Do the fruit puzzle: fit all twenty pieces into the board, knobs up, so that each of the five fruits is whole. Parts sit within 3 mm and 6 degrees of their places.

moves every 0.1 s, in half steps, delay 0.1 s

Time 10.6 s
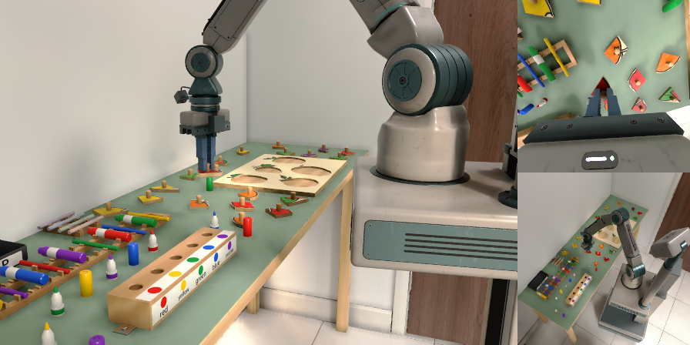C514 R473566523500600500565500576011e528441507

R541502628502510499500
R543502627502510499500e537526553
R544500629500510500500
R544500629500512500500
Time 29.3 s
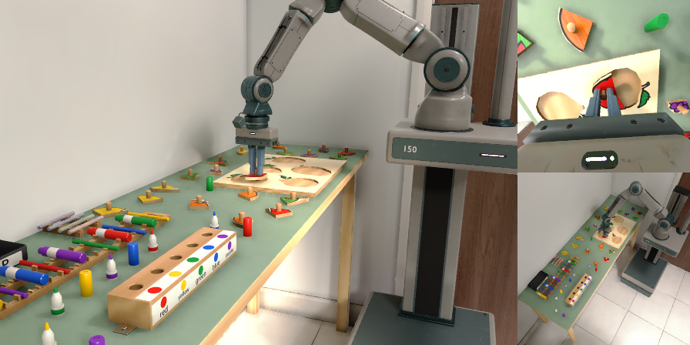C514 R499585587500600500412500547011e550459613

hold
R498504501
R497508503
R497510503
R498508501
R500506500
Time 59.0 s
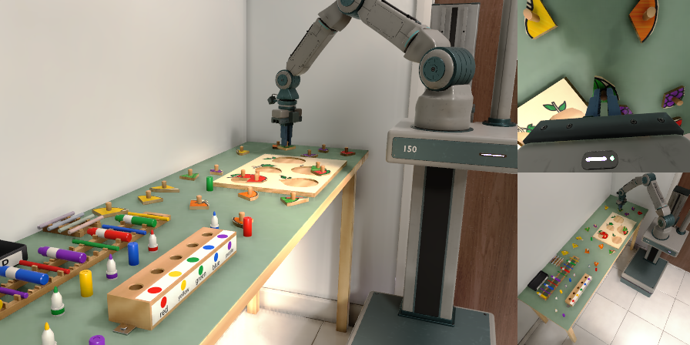C514 R526580689500600501572500570011e578457651

R517466384499470498500
R519482377499468498500
R519494373498468501500
R519498373498468501500
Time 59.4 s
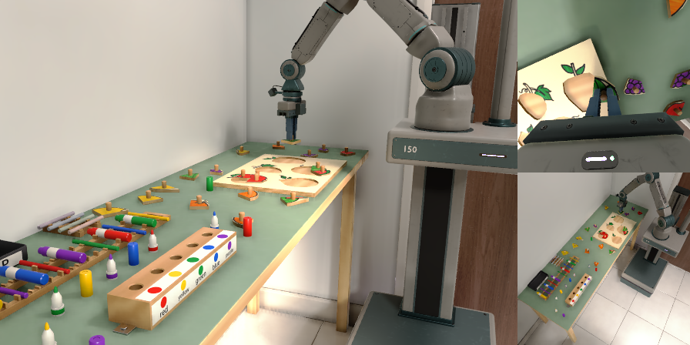C514 R529574668500600501558499581011e579448643

R520500375500468500500e497468451
R519502379499468498500e491474450
R517512392499472498500e484484455
R514524410500478500500e473496460
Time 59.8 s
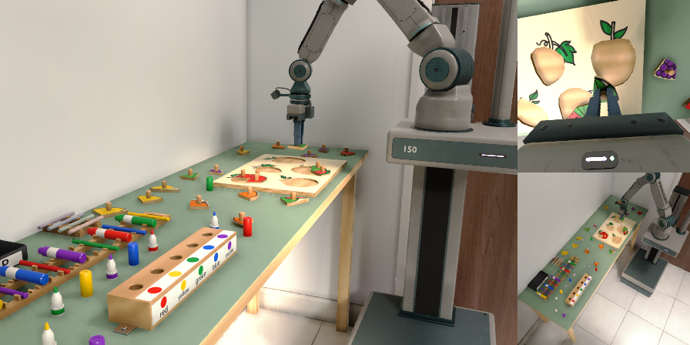C514 R534574640500600500536500593011e577440629

R510538436500486500500
R507542462498492501500
R504538484
R503526495
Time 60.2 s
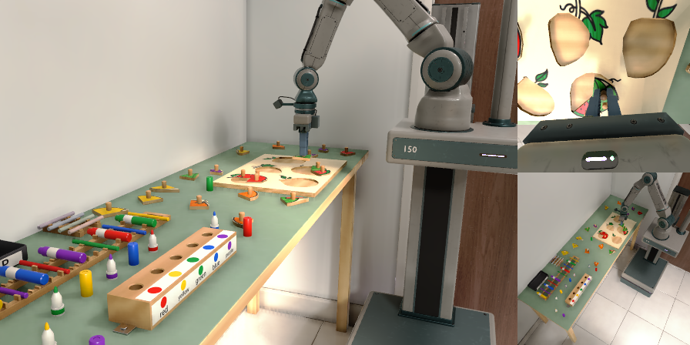C514 R536581629500600500528500596011e572442626

R500512500
hold
hold
hold
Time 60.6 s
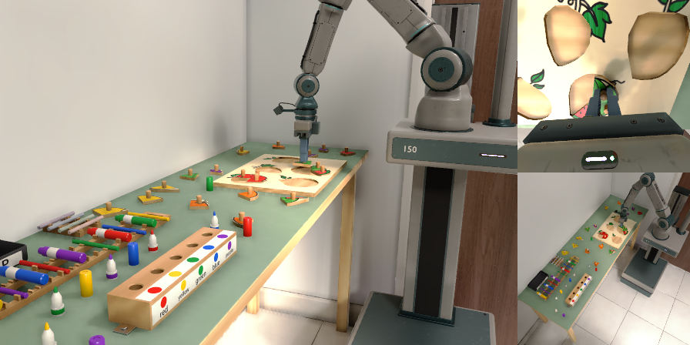C514 R536584628500600500527500596011e570444626

hold
R499504498
R499508498
R499512498
R500510500
R502506499
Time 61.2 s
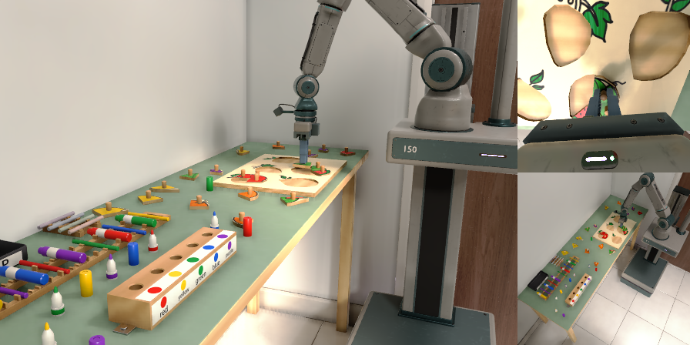C514 R536586628500600500527500596011e568445626

R504504499
R504506499
R502508499
R499508502
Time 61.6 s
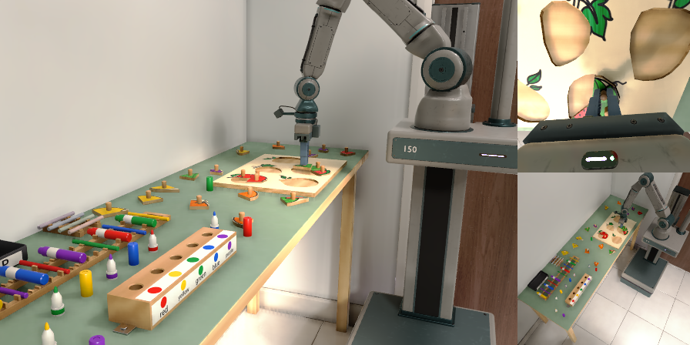C514 R536587628500600500528500596011e567446626

R499506502
R499504502
hold
hold
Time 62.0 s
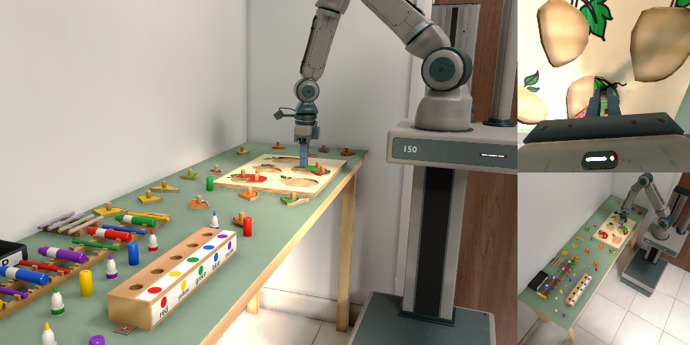C514 R536588628500600500527500596011e566447626

R500502500500498500519
hold
R500502500500500500500
hold
hold
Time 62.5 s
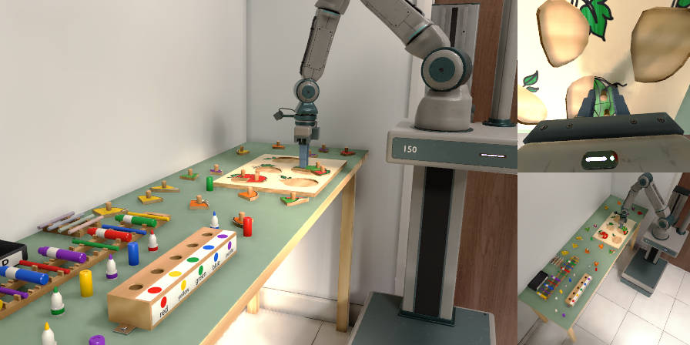C514 R536589628500600500527500596030e566447626

hold
R501488502
R500474506
R497458524500498500500
R493452546500494500500
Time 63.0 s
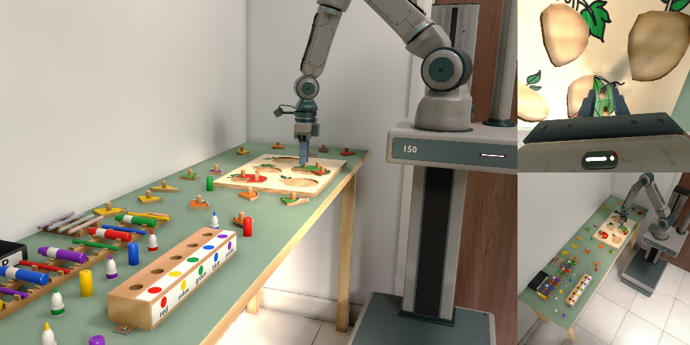C514 R536585629500600500527500596030e568445626

R485458582500490500500
R483472608500488500500
R480488625500486500500
R481496627500486500500
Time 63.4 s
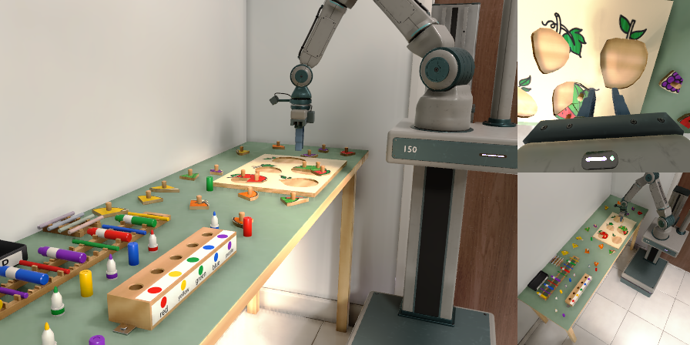C514 R532578650500600500519500598030e579445639

R481500629500486500500e527542573
R481500627500484500500e524548570
R481500629502484499500e520552565
R479500628502486501500
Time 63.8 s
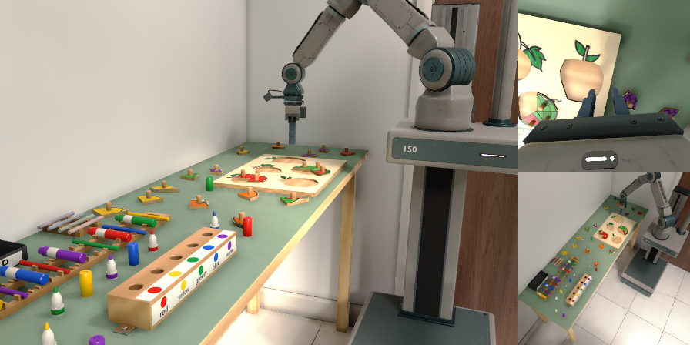C514 R529578673500600499509501600030e583452650

R479500628501486502500
R481500627500486500500
R481500627502486499500
R479500624502486501500
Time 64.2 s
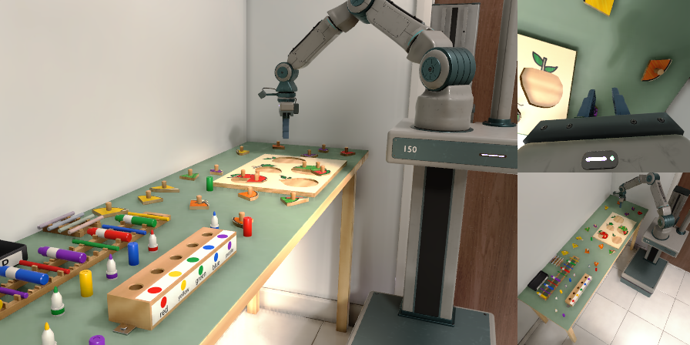C514 R525578699501600499499501600030e585464661

R481502615501486502500
R485506601501488502500
R489516579502492499500
R490524555502494499500
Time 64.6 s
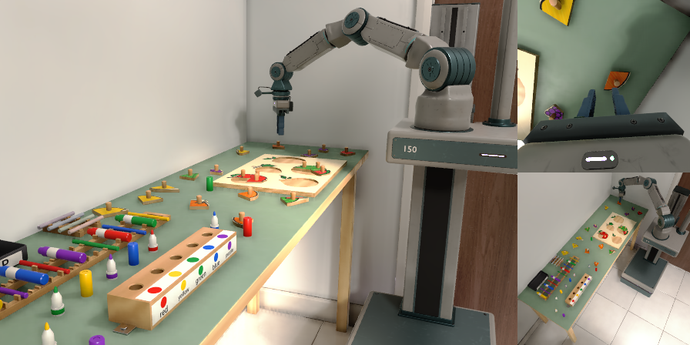C514 R521579723500600499489501599030e581485670

R494526529
R497520511
R499510504
hold
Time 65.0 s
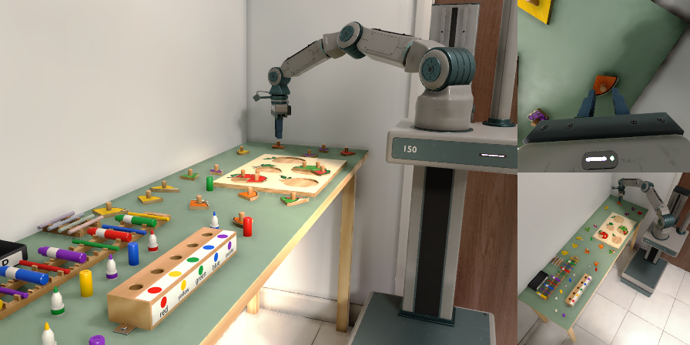C514 R520583727500600500488500599030e579492671

hold
hold
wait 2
R499508498
R499516496
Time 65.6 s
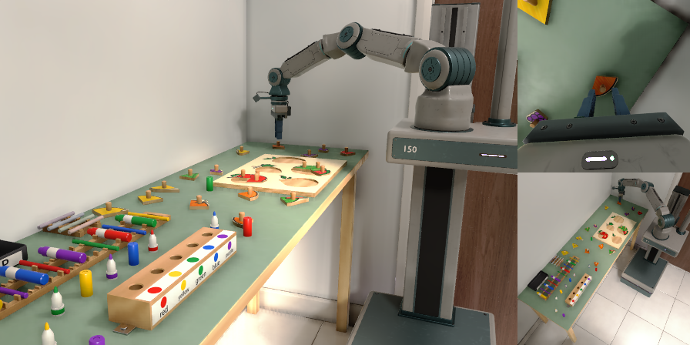C514 R520583727500600500488500599030e579492671

R499524496
R499526498
R499522498e504516505
R500518500
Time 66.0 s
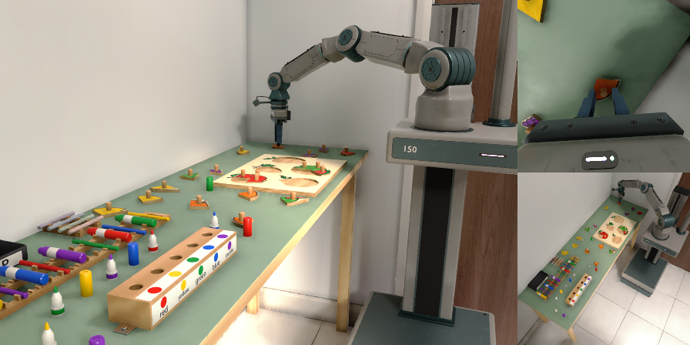C514 R520588726500600500488500599030e579495671

hold
hold
hold
R500500500500500500470
hold
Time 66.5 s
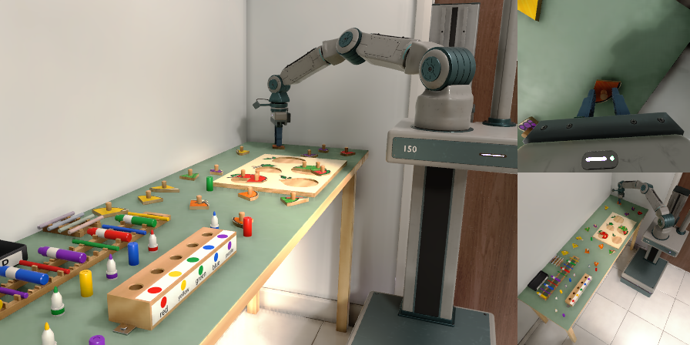C514 R520590726500600500488500599030e579496671

hold
hold
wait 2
R499488498
R500472494
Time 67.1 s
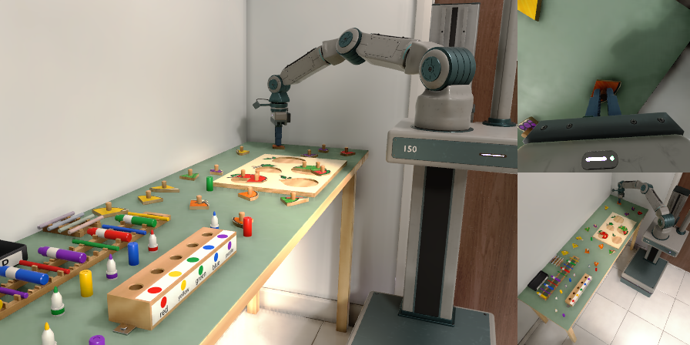C514 R520590726500600500488500599011e579496671

R502448479501504502500
R505434456500508500500
R509434420500516500500
R510450388500522500500
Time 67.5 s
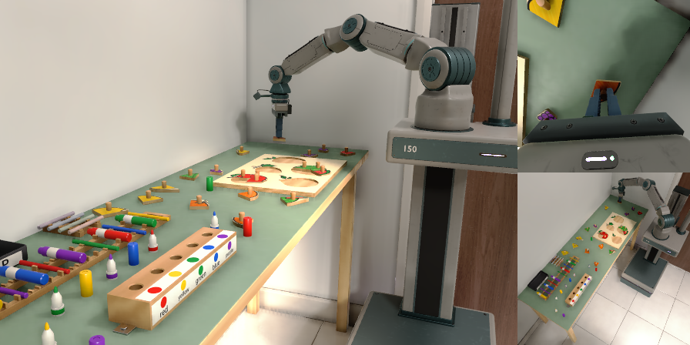C514 R521578718500600500494500600011e582480668

R514470368500526500500
R515486364498528499500e506412450
R514496362498528499500
R515500364498528499500
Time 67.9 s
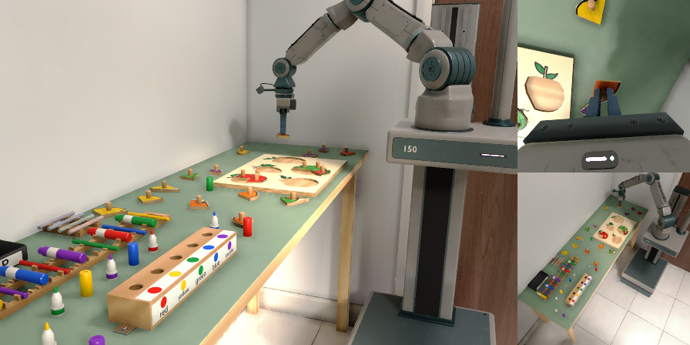C514 R524574691500600501513499599011e584460658

R514500362498528501500
R516500361498528501500
R516500361500528500500
R514500362499528498500e478456427
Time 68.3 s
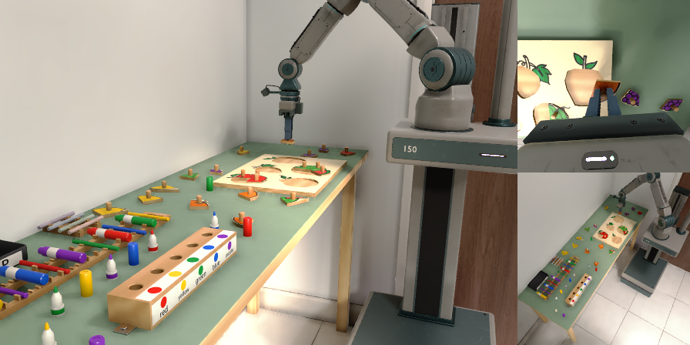C514 R527574666499600500530500595011e581450647

R514500362499528498500e478462427
R515500364498528499500
R515500364498528501500
R515500364500528500500
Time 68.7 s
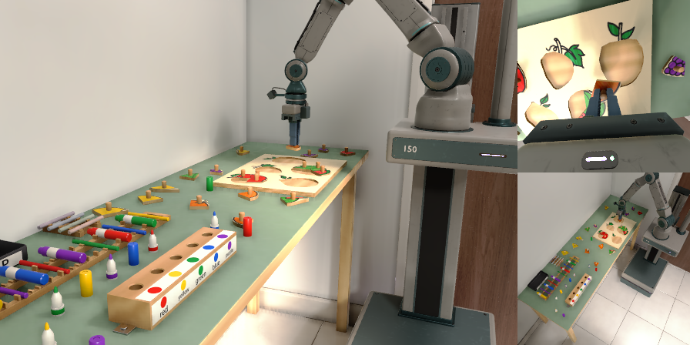C514 R530574635500600500551500586011e575440627

R517500363500528500500
R516500361498528501500
R515500364498528501500
R513502366499528498500
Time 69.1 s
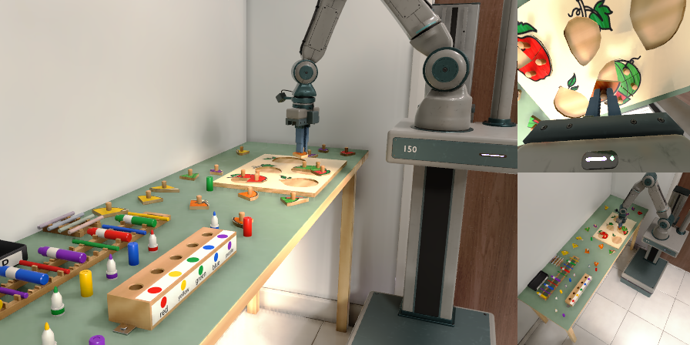C514 R533574607499600500567500574011e572436607

R514510376499526498500
R513520391500522500500
R509534422498514501500
R504544451498508501500
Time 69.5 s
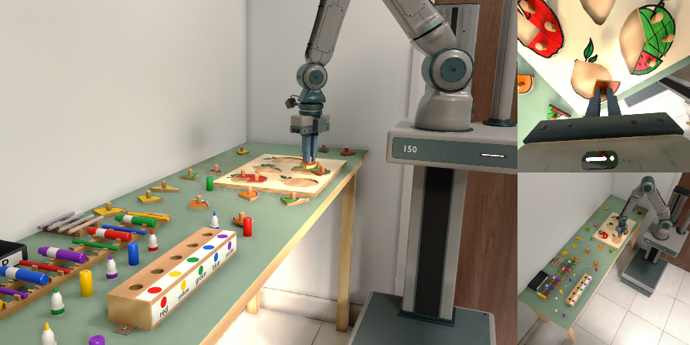C514 R536578585500600500577500563011e567437590

R502542479
R501530491
R501514498500500500500
hold
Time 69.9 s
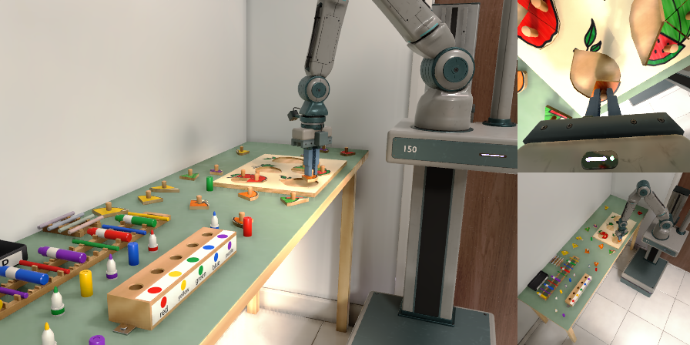C514 R536584582500600500578500562011e562441587

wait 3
R499502502
R499506502
R498510501
R500512500
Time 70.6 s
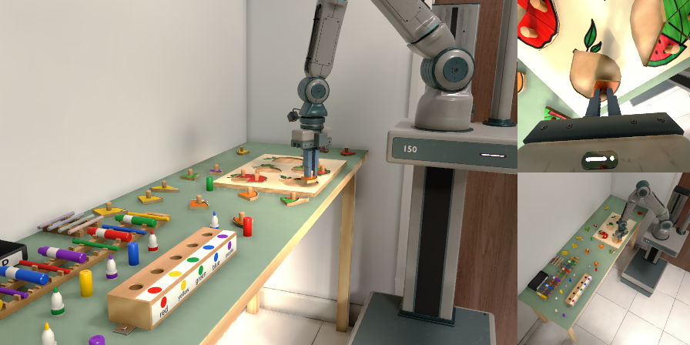C514 R536585583500600500578500562011e561442587

R500512500
R502510499
R502508499
R504508499
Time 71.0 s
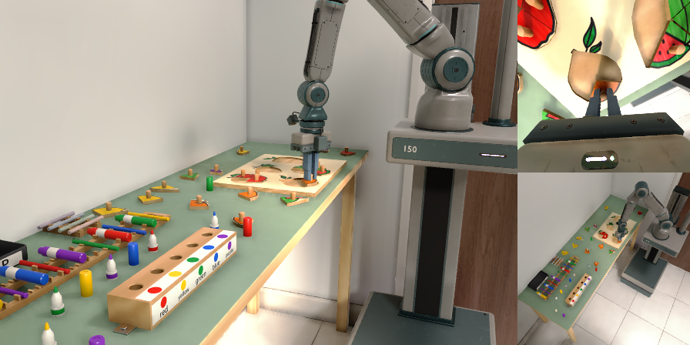C514 R536587583500600500578500562011e560444587

hold
hold
R502502499500500500519
hold
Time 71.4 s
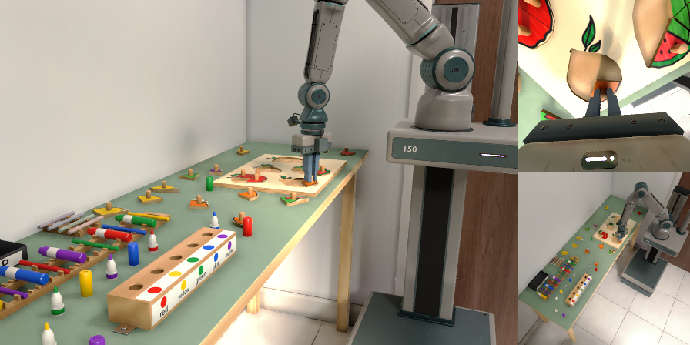C514 R537588582500600500578500562013e559444586

hold
R500498500
hold
hold
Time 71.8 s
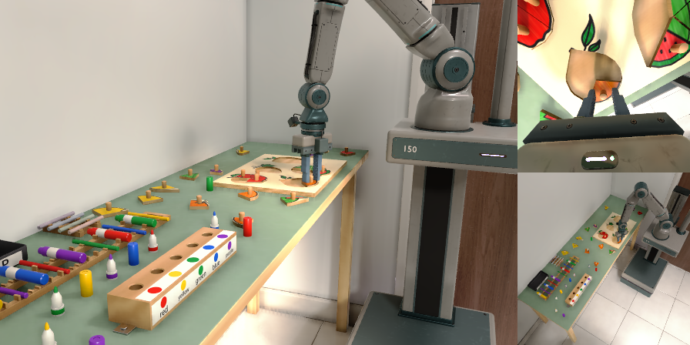C514 R537588582500600500578500562030e559444586

hold
R500488500
R495474497500498500500
R478458488500488500500e527476513
R453452475500476500500e523480514
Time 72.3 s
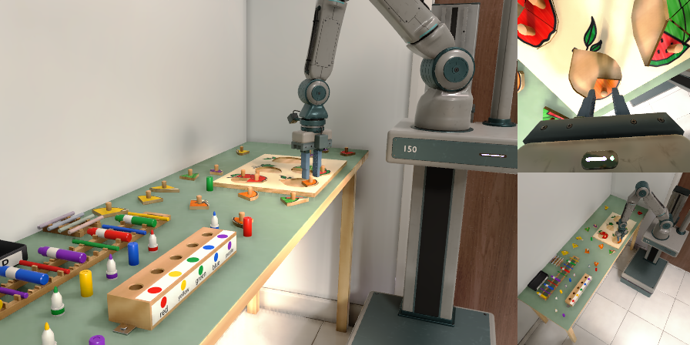C514 R536585582500600500578500563030e561442587

R422460457500456500500e503498510
R401474443500442500500e478520503
R388490434500434500500e458540500
R388498436500432500500e450550501
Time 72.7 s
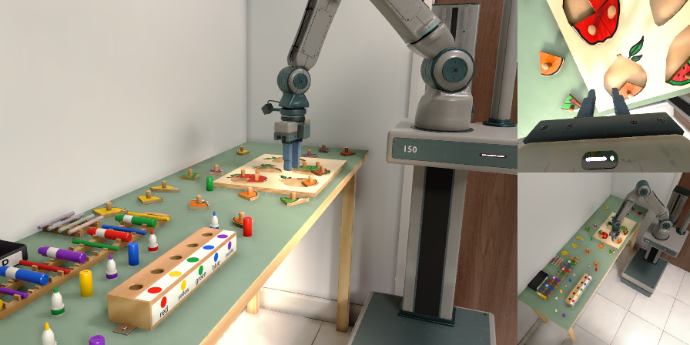C514 R520578573500600500553500585030e562442589

R398502441500438500500e450554501
R411506450501448502500e454552500
R431514460501460502500e461550497
R449524472499472502500e467544494
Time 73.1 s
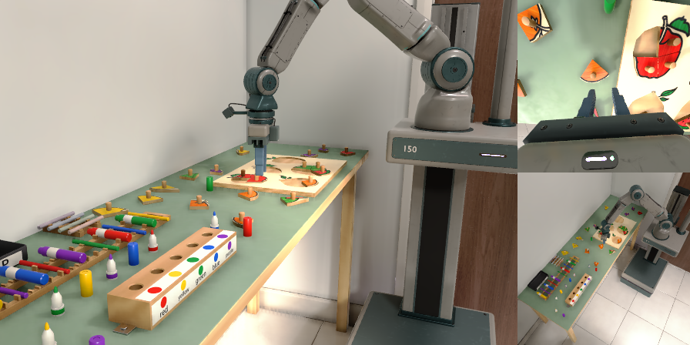C514 R498579560500600501512499599030e550455588

R472526484498486501500e477534492
R489522493e486520494
R499512498e495510497
Re498502499
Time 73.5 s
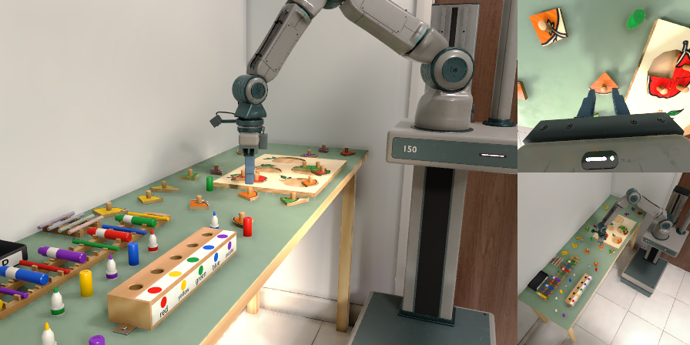C514 R495583558500600500505500600030e547459587

R500500500
hold
hold
hold
R501508502
